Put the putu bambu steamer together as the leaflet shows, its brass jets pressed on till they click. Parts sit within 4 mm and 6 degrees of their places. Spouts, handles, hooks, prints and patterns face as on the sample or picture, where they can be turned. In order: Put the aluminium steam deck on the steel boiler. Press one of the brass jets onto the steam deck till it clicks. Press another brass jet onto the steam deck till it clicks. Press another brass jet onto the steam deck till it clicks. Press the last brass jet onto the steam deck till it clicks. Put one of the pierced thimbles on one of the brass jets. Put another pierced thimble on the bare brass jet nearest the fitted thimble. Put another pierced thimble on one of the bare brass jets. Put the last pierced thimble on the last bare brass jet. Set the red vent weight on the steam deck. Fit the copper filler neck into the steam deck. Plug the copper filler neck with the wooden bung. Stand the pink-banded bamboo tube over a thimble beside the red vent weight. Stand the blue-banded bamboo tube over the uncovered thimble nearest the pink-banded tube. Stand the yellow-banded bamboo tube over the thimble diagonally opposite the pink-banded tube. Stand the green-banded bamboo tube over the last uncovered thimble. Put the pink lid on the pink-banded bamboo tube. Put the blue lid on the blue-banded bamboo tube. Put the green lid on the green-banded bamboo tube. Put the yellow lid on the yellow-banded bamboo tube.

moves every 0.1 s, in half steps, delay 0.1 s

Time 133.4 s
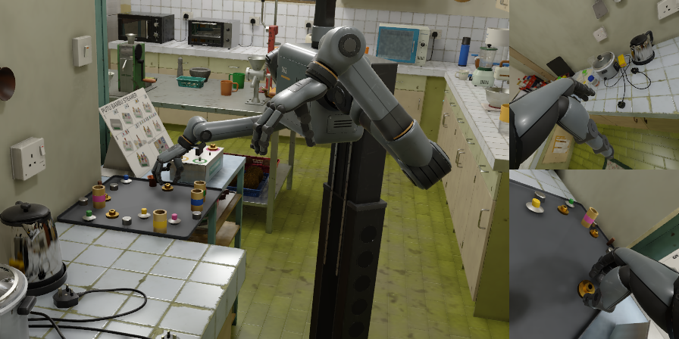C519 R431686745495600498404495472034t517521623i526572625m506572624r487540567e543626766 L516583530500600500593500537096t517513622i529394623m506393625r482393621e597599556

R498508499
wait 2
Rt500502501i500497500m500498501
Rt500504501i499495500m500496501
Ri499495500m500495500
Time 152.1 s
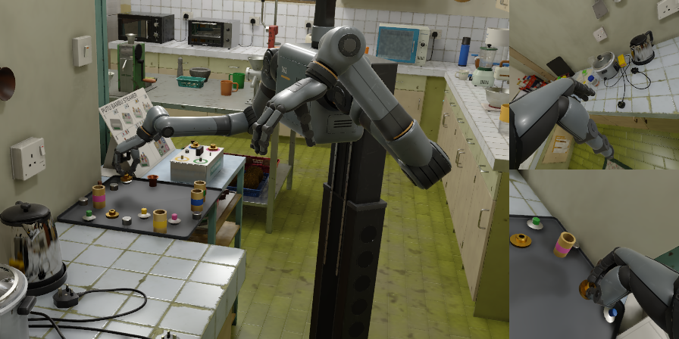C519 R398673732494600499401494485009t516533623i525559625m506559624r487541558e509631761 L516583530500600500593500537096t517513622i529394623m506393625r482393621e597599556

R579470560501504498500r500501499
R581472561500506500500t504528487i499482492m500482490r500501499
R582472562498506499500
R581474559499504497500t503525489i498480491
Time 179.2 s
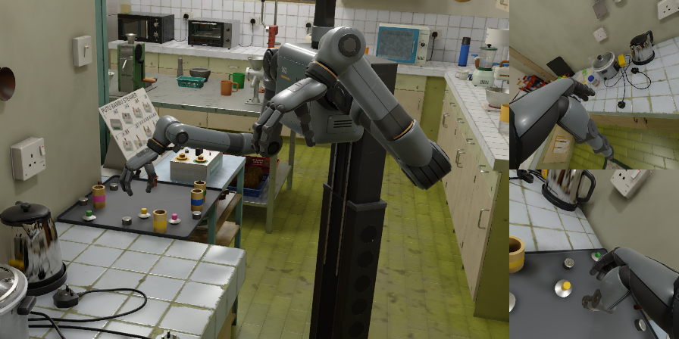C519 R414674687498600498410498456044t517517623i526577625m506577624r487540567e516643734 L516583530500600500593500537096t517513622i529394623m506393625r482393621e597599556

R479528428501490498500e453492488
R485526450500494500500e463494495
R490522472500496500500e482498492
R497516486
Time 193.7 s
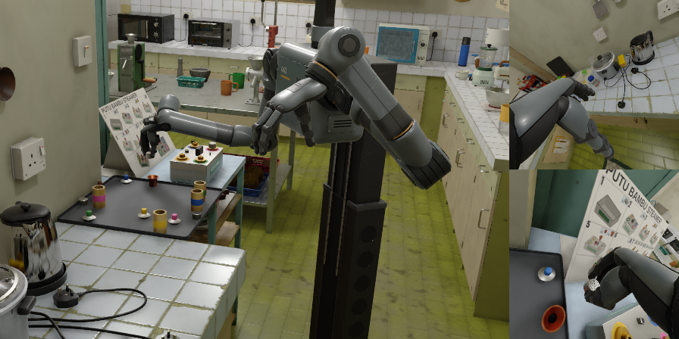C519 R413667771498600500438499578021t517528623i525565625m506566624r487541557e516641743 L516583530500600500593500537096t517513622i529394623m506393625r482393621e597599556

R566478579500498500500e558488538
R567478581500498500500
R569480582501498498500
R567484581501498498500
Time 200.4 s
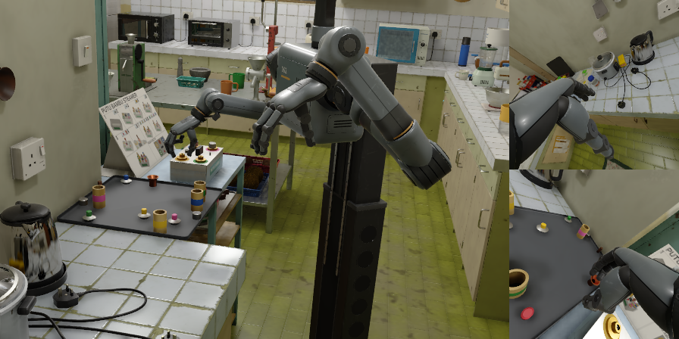C519 R443660746496600499406496467042t516518623i526576625m506576624r487540566e555624763 L516583530500600500593500537096t517513622i529394623m506393625r482393621e597599556

R512510416500464500500
R514510417500464500500
R516510413500462500500
R518512412501464498500
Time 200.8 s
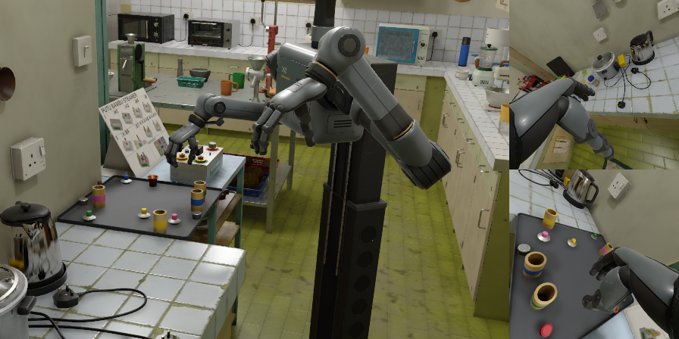C519 R445663727497600499418497442042t516518623i526576625m506576624r487540566e551623766 L516583530500600500593500537096t517513622i529394623m506393625r482393621e597599556

R521514411501464498500
R521516411498464499500
R526518409498464499500
R531520409501464498500e462518492
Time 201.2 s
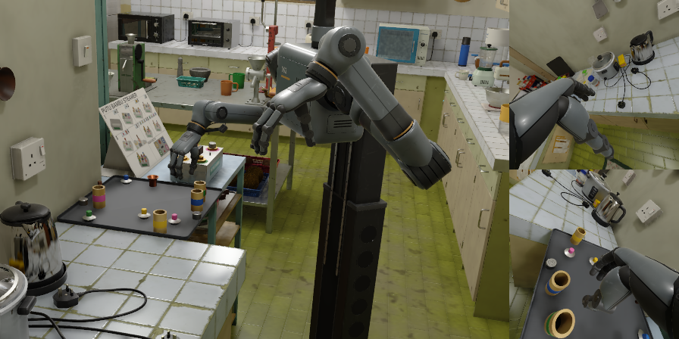C519 R450666708498600499437498422042t516518623i526576625m506576624r487540566e544625768 L516583530500600500593500537096t517513622i529394623m506393625r482393621e597599556

R532520420501470498500
R530520435498478499500
R528516455498486499500
R524516469500490500500
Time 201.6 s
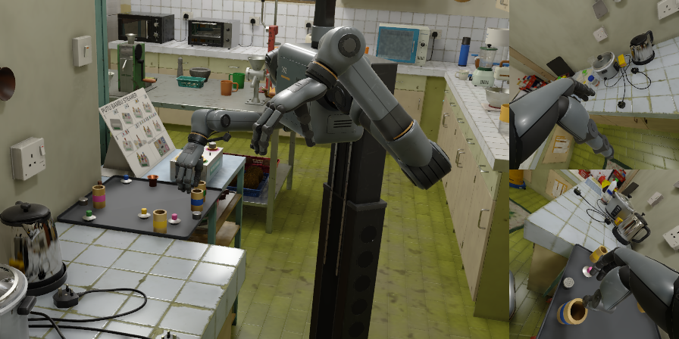C519 R457670690499600499456499410042t516518623i526576625m506576624r487540566e537628766 L516583530500600500593500537096t517513622i529394623m506393625r482393621e597599556

R519530480
R516546487
R509546493498500499500
R503538499
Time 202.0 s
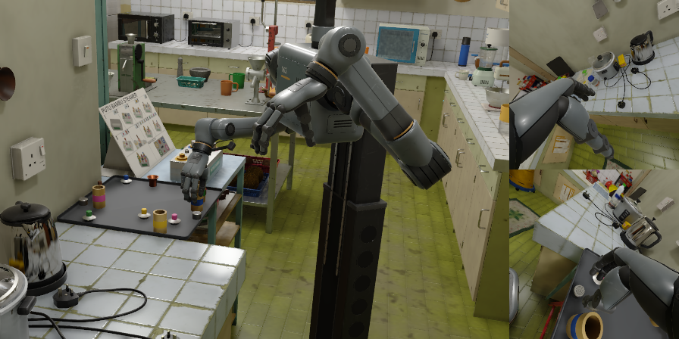C519 R461677685499600500460499408042t516518623i526576625m506576624r487540566e539629764 L516583530500600500593500537096t517513622i529394623m506393625r482393621e597599556

R500526500
R499516502
R499508502
hold
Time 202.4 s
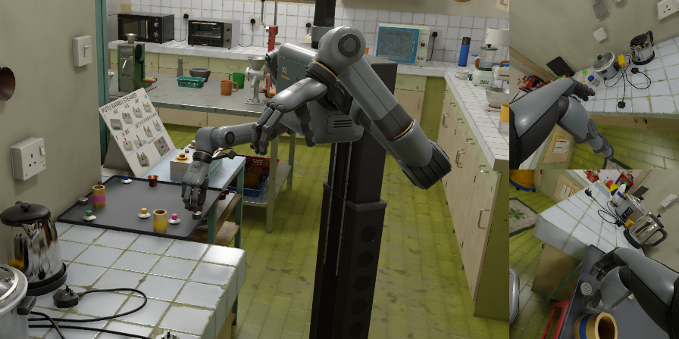C519 R461683685499600499460499408042t516518623i526576625m506576624r487540566e539629763 L516583530500600500593500537096t517513622i529394623m506393625r482393621e597599556

hold
hold
R500500500
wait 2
R501512498
R501526498
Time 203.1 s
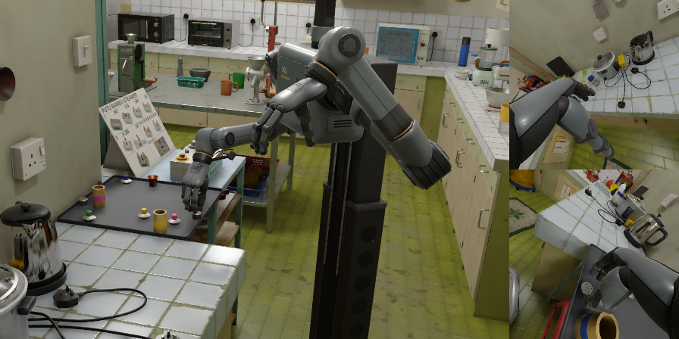C519 R461684685499600499460499408042t516518623i526576625m506576624r487540566e539629763 L516583530500600500593500537096t517513622i529394623m506393625r482393621e597599556

R501530498
R503524499
R502514501
hold
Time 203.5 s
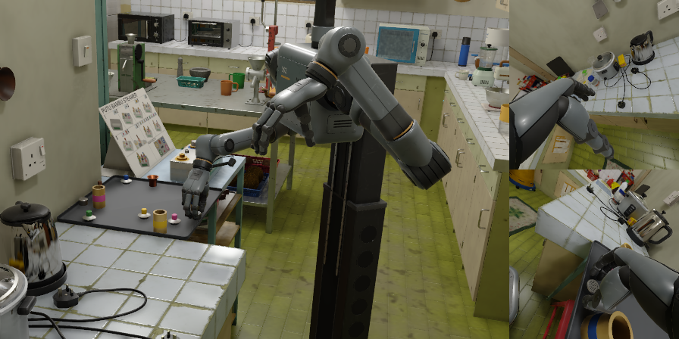C519 R462689685499600499460499408042t516518623i526576625m506576624r487540566e539630762 L516583530500600500593500537096t517513622i529394623m506393625r482393621e597599556

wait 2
Rt500504500i500495500m500496500
hold
Rt500504500m500496500
Rt500503500i500495500m500496500
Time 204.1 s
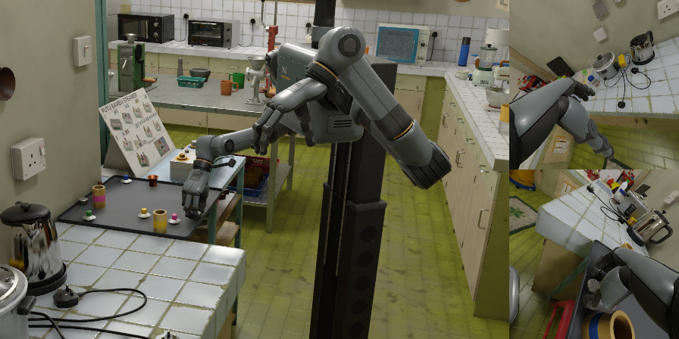C519 R462690685499600499460499408036t516520623i526573625m506573624r487540566e539630762 L516583530500600500593500537096t517513622i529394623m506393625r482393621e597599556

Rt500503500i500495500m500496500
Rt500503500m500496500
Rt500503500i500495500m500496500
Rt500503500i500495500m500496500
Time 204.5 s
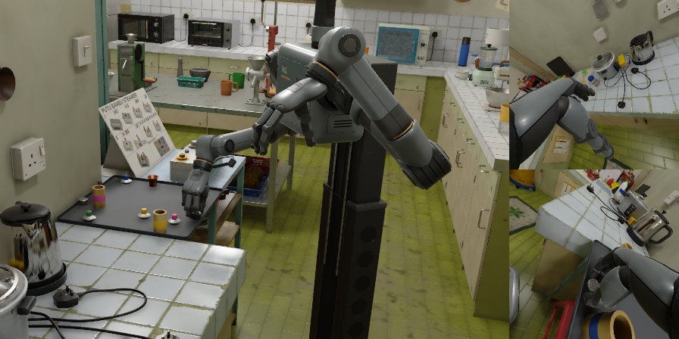C519 R462690685499600499460499408028t517523623i525567625m506569624r487540566e539630762 L516583530500600500593500537096t517513622i529394623m506393625r482393621e597599556

Rt500503500i500495500m500496500
Rt500499500i500499500m500496500
Rt501503500i500498500m500499500
Rt501510498i500495499m500497499r500500498
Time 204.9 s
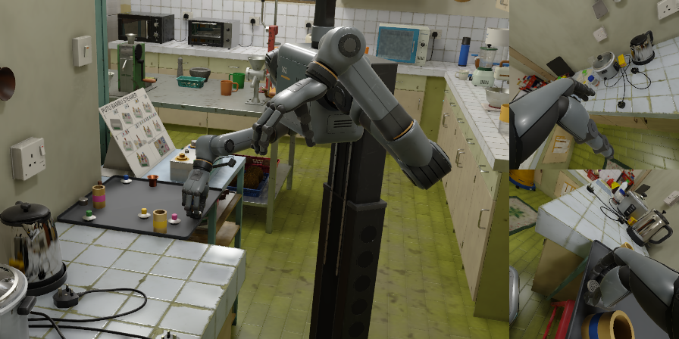C519 R462690685499600499460499408024t516524623i525564625m506565625r487540566e539630762 L516583530500600500593500537096t517513622i529394623m506393625r482393621e597599556

Rt502518496i499492498m500495498r500500497
Rt501513497i500494498m500496498
R500488500t501513497i499492498m500494498r500500497e503502497
R500468500m500493498r500500497e503500499
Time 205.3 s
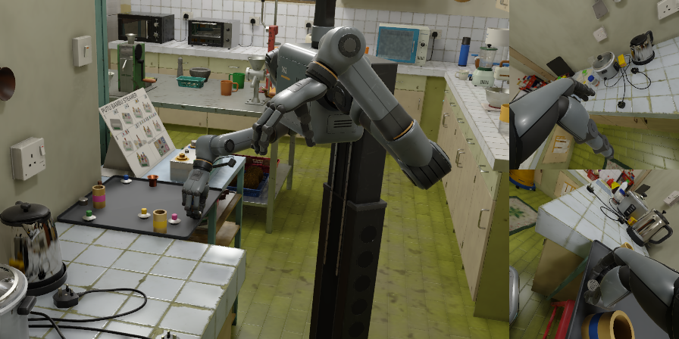C519 R462690685499600499460499408021t517526623i525563625m506565624r487540564e539630762 L516583530500600500593500537096t517513622i529394623m506393625r482393621e597599556

R494448504t501513497
R484430513t501514497r500500497
R472428534500506500500
R461438560500512500500
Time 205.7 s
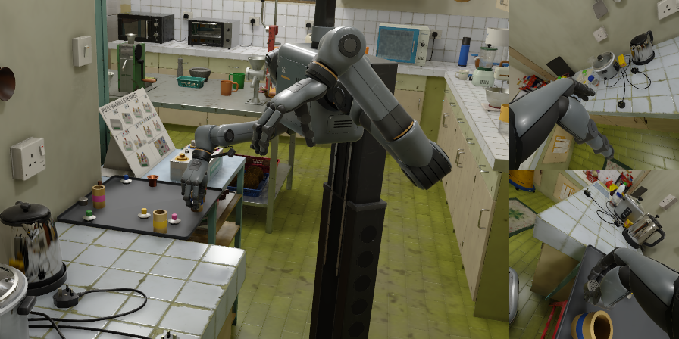C519 R460679686499600499460499408021t517526623i525563625m506564625r487540561e538629764 L516583530500600500593500537096t517513622i529394623m506393625r482393621e597599556

R458450578500518500500t501516496i499491497m500493497r500501498e507480520
R462458588500524500500r500501498e520482515
R470464594500530500500t502518495m500492496e529480513
R478466597500532500500t502519495i499490497r500501499e535480511
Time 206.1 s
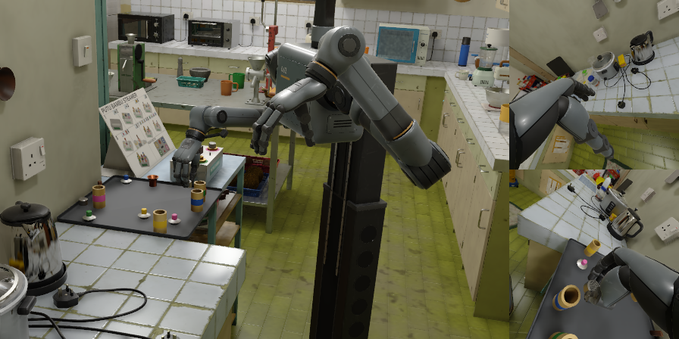C519 R452667702499600499448498414021t516526624i525563625m506564625r487541558e540625769 L516583530500600500593500537096t517513622i529394623m506393625r482393621e597599556

R482470597500532500500m500491497r500501499e537482505
R483474601501534498500e537484501
R487476601501536498500r500501499e534486497
R491480601502536501500e535490493
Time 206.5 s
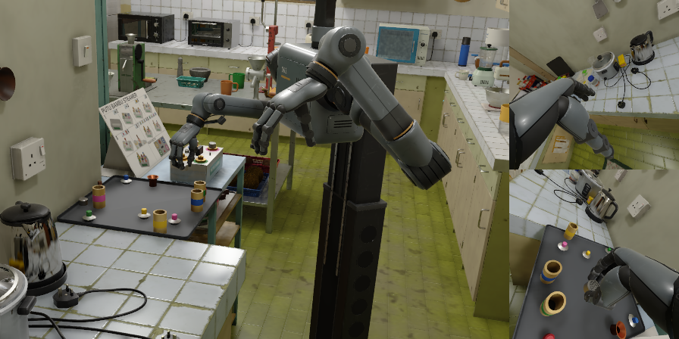C519 R447660723499600499429498430020t516526624i525563625m506564625r487542557e548621770 L516583530500600500593500537096t517513622i529394623m506393625r482393621e597599556

R495484598502536501500
R497486597502536501500
R501488594500536500500
R506492592500538500500
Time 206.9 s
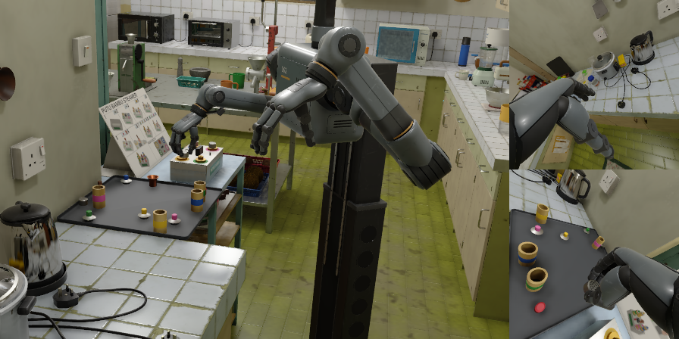C519 R446656745498600499413498452020t516526624i525563625m506564625r486543556e555619769 L516583530500600500593500537096t517513622i529394623m506393625r482393621e597599556

R512498588500538500500
R516504583503536499500
R523510573503534499500
R527514558500530500500
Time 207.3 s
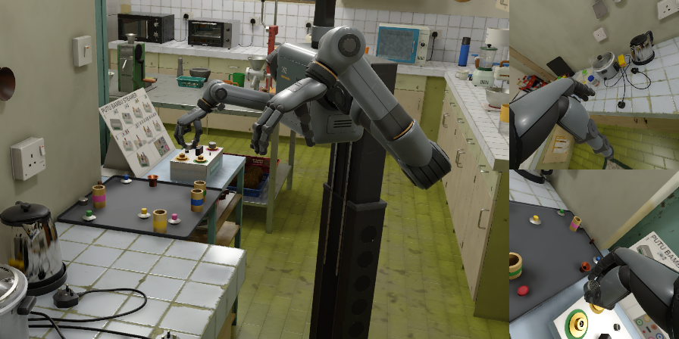C519 R448656764499600499403498478020t516526624i525563625m506564625r486543556e560618765 L516583530500600500593500537096t517513622i529394623m506393625r482393621e597599556

R530520537500522500500
R529522519502514501500
R526520505502508501500
R521518496500504500500
